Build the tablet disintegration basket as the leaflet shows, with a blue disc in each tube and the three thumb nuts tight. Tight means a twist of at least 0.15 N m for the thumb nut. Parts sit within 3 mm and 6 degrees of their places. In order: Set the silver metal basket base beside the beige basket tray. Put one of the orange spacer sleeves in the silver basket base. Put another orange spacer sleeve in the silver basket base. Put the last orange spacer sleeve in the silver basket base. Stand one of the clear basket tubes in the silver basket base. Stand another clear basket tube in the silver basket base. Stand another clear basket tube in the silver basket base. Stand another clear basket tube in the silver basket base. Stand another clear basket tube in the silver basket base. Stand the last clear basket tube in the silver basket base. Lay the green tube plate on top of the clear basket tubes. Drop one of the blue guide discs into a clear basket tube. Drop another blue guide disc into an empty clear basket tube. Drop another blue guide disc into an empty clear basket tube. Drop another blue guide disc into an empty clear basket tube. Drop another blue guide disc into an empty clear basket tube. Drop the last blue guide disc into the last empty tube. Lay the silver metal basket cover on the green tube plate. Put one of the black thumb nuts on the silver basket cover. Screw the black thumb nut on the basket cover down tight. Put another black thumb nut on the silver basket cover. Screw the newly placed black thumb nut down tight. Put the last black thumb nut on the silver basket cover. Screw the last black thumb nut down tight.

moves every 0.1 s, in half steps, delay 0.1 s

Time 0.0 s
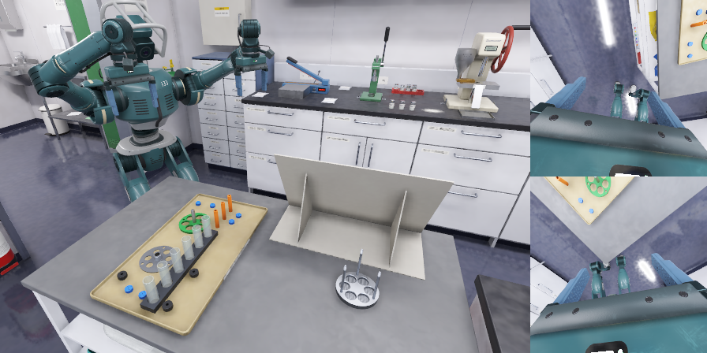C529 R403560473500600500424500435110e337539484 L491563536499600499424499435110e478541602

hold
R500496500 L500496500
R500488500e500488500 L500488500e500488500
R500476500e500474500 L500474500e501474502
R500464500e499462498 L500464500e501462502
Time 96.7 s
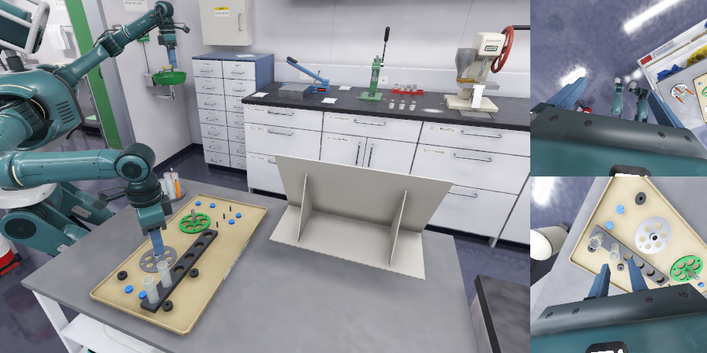C529 R439614376500600501453499588031e364558375 L401546598500600499536499407110e334524606

R502522499
hold
hold
hold
R501512502
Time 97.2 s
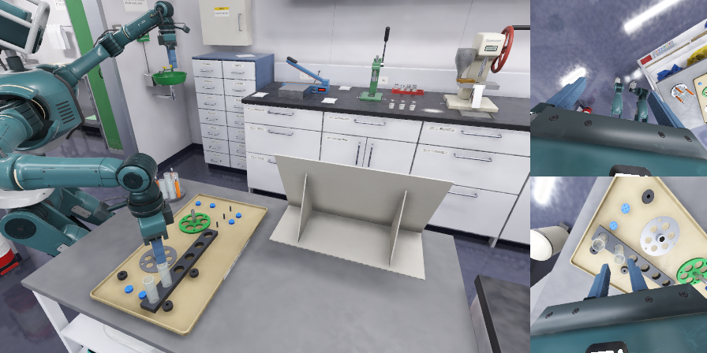C529 R440617376500600500453500588031e364558375 L401546598500600499536499407110e334524606

R499524503
R499530503
R501532502
R500530500
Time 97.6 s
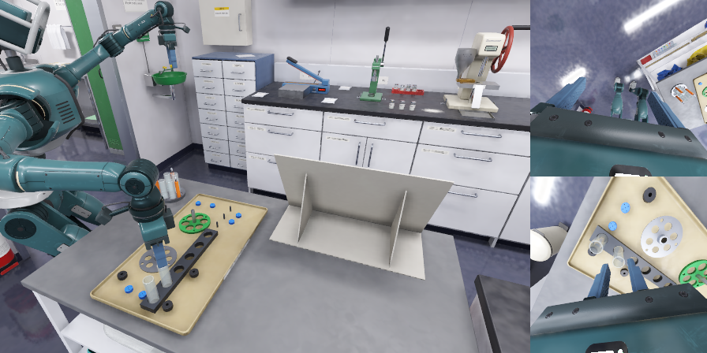C529 R439621376500600500453500588031e364558375 L401546598500600499536499407110e334524606

R499526498
R500522500
R501520502
R501512502
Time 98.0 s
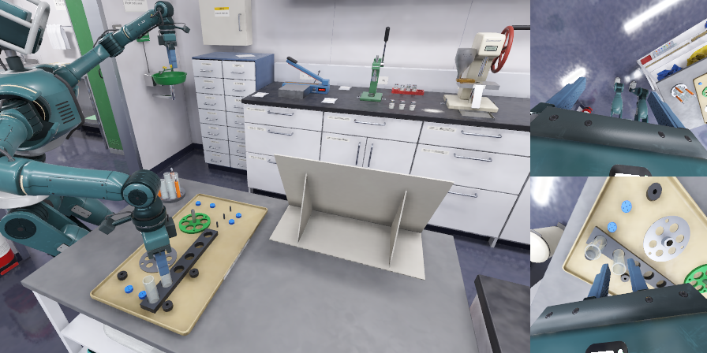C529 R439627376500600500453500588031e365559375 L401546598500600499536499407110e334524606

R500504500
hold
hold
R500500500500500500488
hold
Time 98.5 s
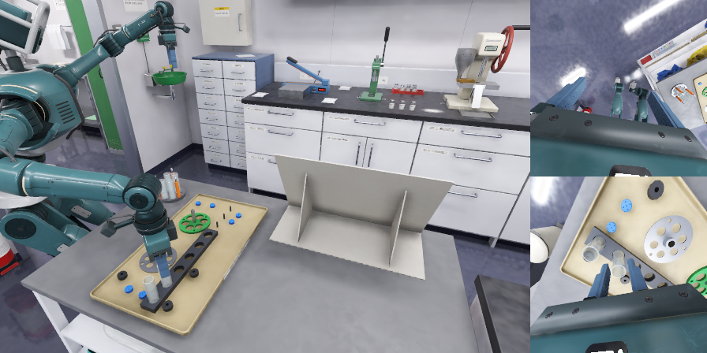C529 R440629376500600500453500588031e366559376 L401546598500600499536499407110e334524606

hold
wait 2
R500500500500500500494
R500492500
R500474500
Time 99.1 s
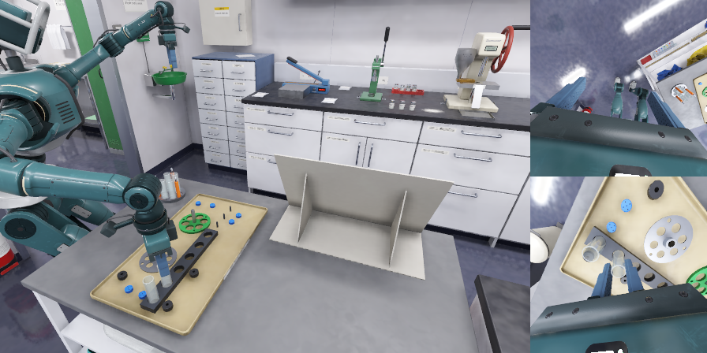C529 R440628376500600500453500588023e365559376 L401546598500600499536499407110e334524606

R497452511500498500500
R492432529500494500500
R484430553501488502500
R476444577501484502500
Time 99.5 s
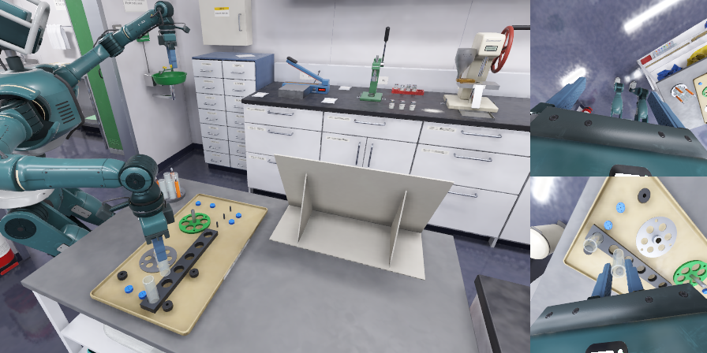C529 R438617380500600500451500587023e363558375 L401546598500600499536499407110e334524606

R471460593500478500500
R469468601500474500500
R468472604501472502500
R469476606501470502500
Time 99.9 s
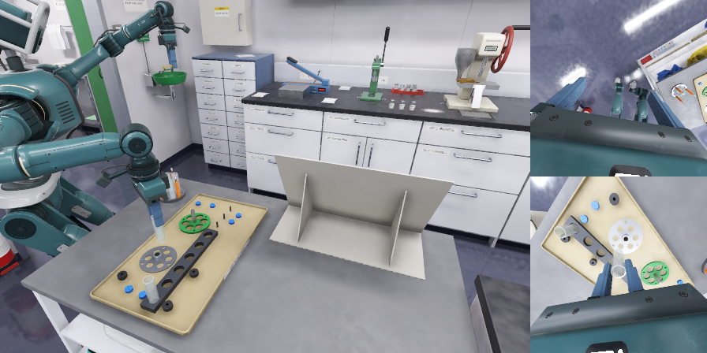C529 R432609400501600500437501577023e361558374 L400546598500600499536499407110e334524606

R469480606501468502500
R467482607503468501500
R467484607503468501500
R467486607501466502500
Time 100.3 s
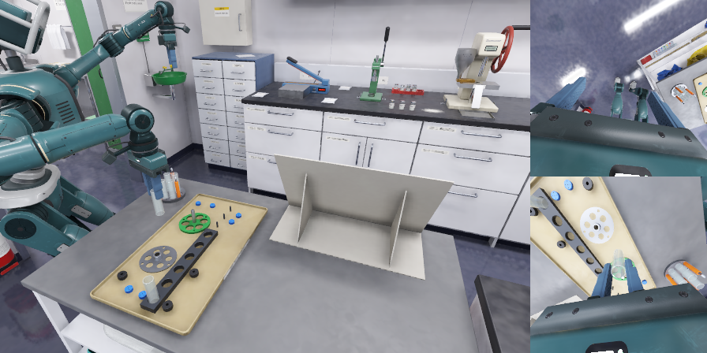C529 R425604423500600500421500561023e365557375 L401546598500600499536499407110e334524606

R469486606500466500500e549480529 Le500500500
R469486606500466500500e553476534
R469486606500468500500e556472539
R466490605501468502500
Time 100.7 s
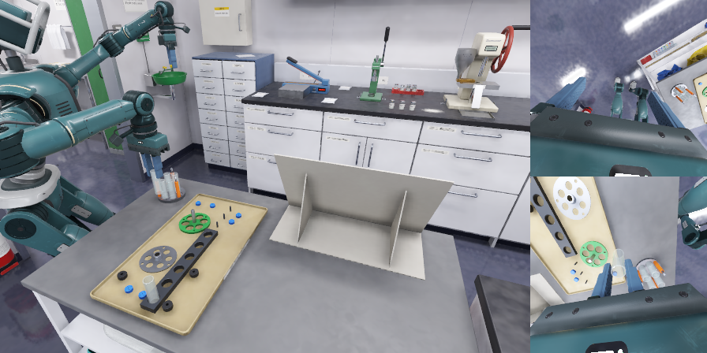C529 R417601448500600499407501536023e379552384 L400546598500600499536499407110e334524606

R469492606503470501500
R467494607501474502500
R469496606500476500500
R469500601502478499500e555476577
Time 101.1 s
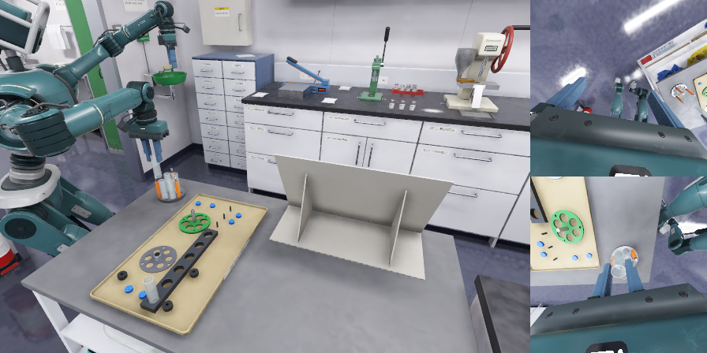C529 R411599468500600499402500519023e389548394 L401546598500600499536499407110e334524606

R476508580502484499500
R486518548500492500500
R495520521501496502500
hold
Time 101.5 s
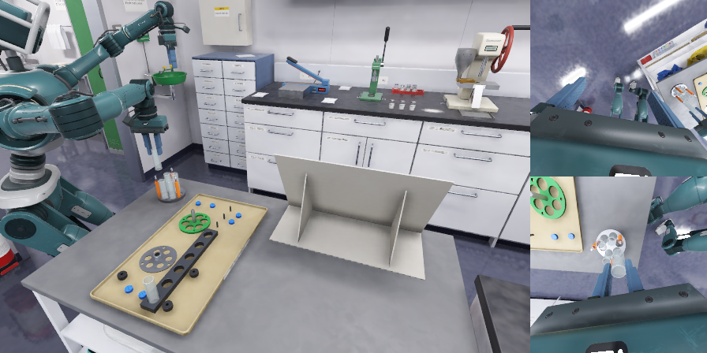C529 R406603483500600499400500508023e399545408 L401546598500600499536499407110e334524606

R500502500
hold
hold
R500516500
R500536500
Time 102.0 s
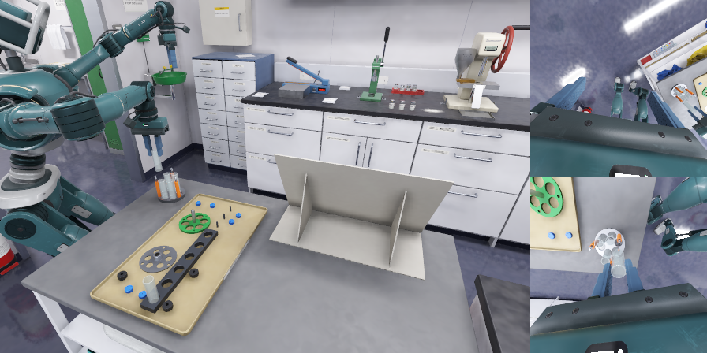C529 R406603483500600500400500508023e399546408 L401546598500600499536499407110e334524606

R500554500
R500564500
R499568498
R499566498
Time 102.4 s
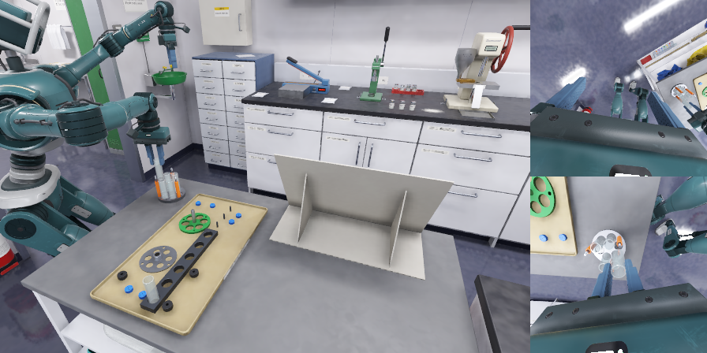C529 R406613483500600499400500508023e400550408 L401546598500600499536499407110e334524606

R500558500
R500546500e505510509
R500534500e503504505
R500522500e502506504
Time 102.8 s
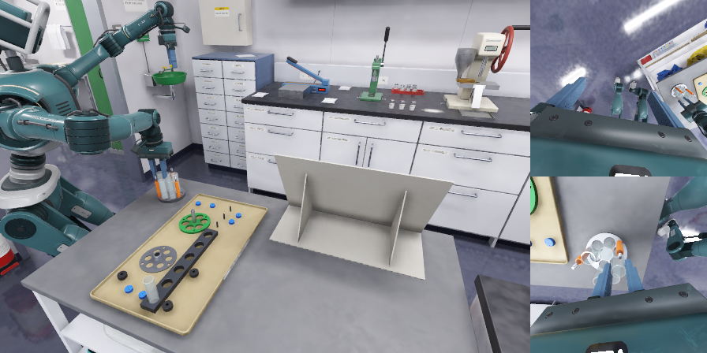C529 R406627483500600499400500508023e401555410 L401546598500600499536499407110e334524606

Re500506500
R500502500
hold
hold
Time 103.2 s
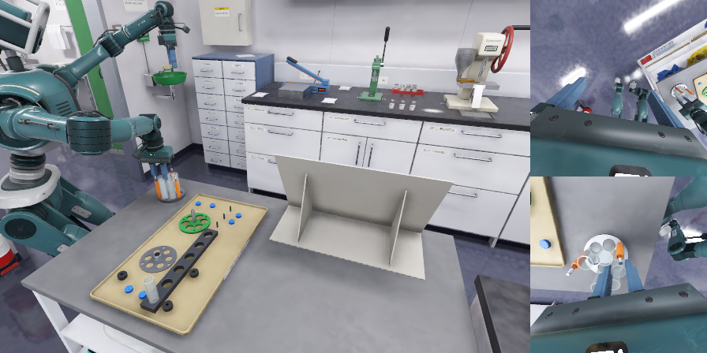C529 R406629483500600500400500508023e401556410 L401546598500600499536499407110e334524606

R500500500499500498514
R500500500499500498508
R500500500500500500500
hold
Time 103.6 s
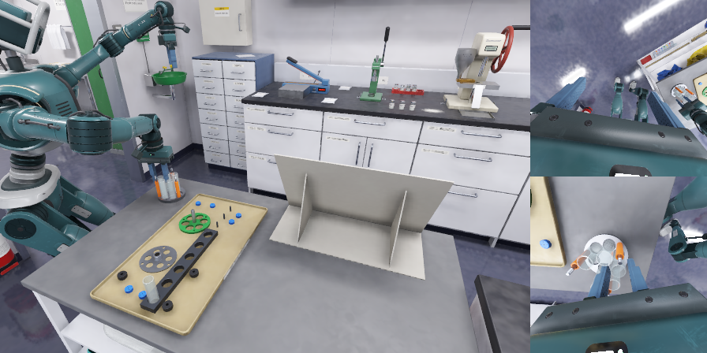C529 R406629483501600499400501508031e401556410 L401546598500600499536499407110e334524606

R500496500
R500482500
R502462499
R503438489
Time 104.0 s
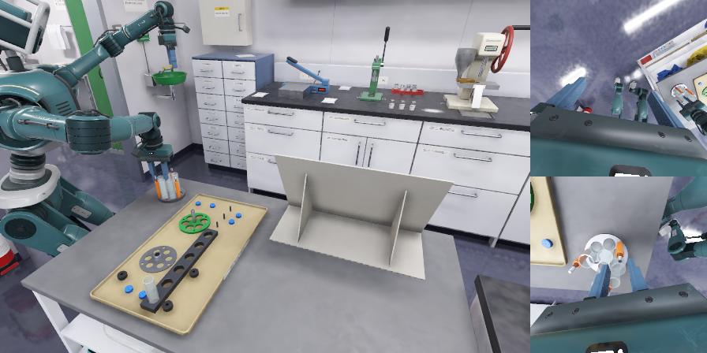C529 R406626483500600499400500508031e401555410 L401546598500600499536499407110e334524606

R505424475
R513438442
R522464410
R526480392
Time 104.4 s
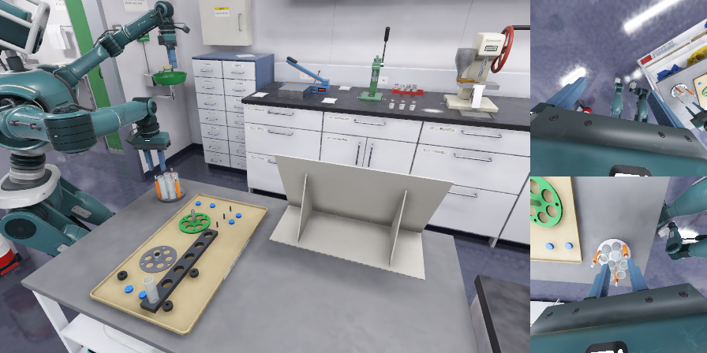C529 R408613474501600500400501508031e396551402 L400546598500600499536499407110e334524606

R527486390
R526490392
R526492392
R527494390
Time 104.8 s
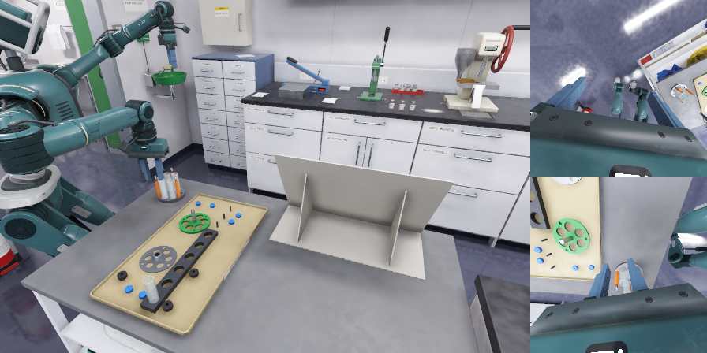C529 R414610451500600500400500508031e381554385 L401546598500600499536499407110e334524606

R527496390
R525498391
R525498391
R526498392500502500500
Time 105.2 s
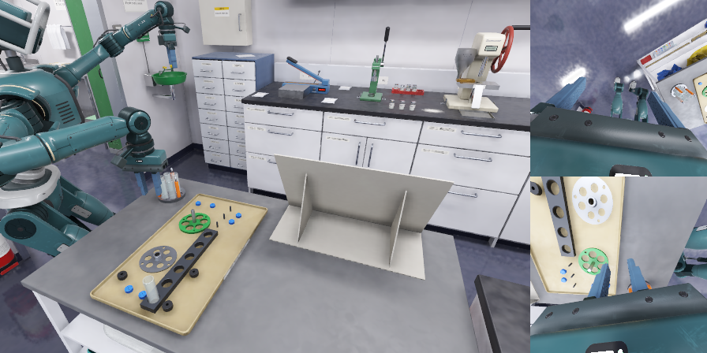C529 R420609427500600500400500508031e366557376 L401546598500600499536499407110e334524606

R528498392
R527500390
R525502391e478512493 Le500498500
R526504392
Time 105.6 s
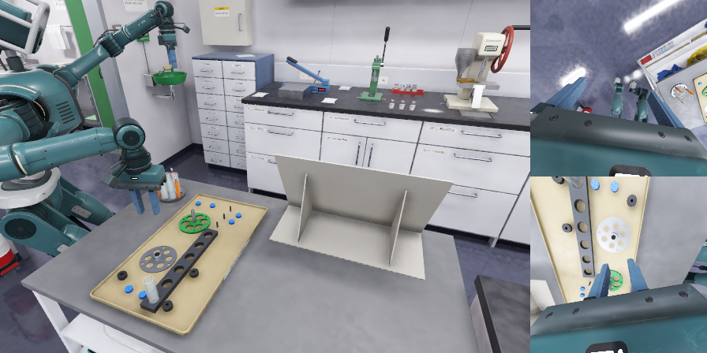C529 R426609401500600501400500509031e357560372 L401546598500600499536499407110e334524606

R528504392
R525506391
R526508392
R527514399
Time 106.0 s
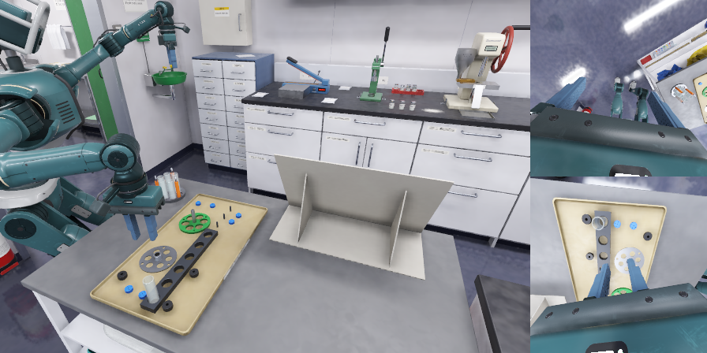C529 R431610380500600501400500509031e356560372 L401546598500600499536499407110e334524606

R524522411
R515532445
R506538481
R502526499
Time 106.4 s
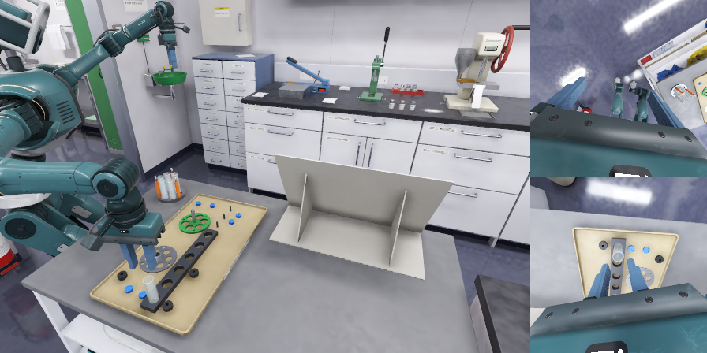C529 R435615365500600501400500509031e360559373 L401546598500600499536499407110e334524606

hold
hold
hold
R501510502
R501522502
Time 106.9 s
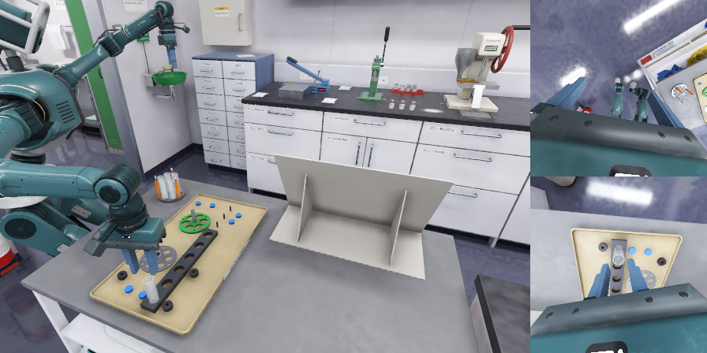C529 R435618365500600500400500509031e360559373 L401546598500600499536499407110e334524606

R500530500
R500532500
R498530501
R500526500
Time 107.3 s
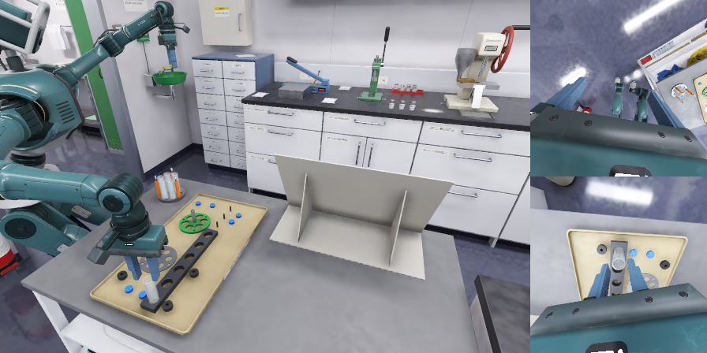C529 R435624365500600500400500509031e361559373 L401546598500600499536499407110e334524606

R500524500
R500520500
R500512500
R500504500
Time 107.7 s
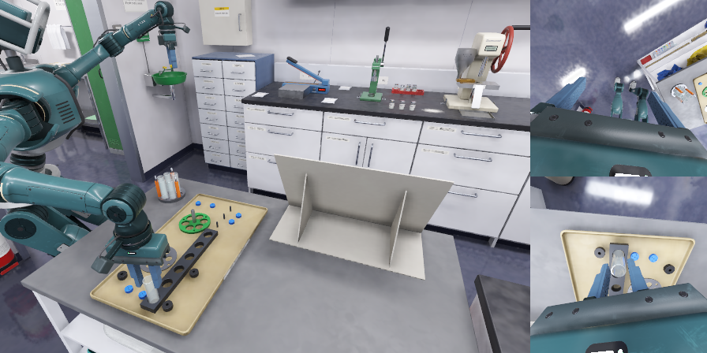C529 R435629365500600500400500509031e362559374 L401546598500600499536499407110e334524606

hold
hold
R500500500500500500488
hold
hold
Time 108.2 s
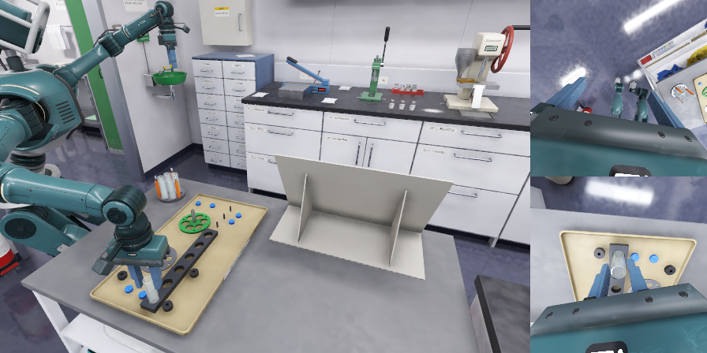C529 R435629365500600500400500509024e361559374 L401546598500600499536499407110e334524606

hold
R500490500
R500476500500500500495
R500456509
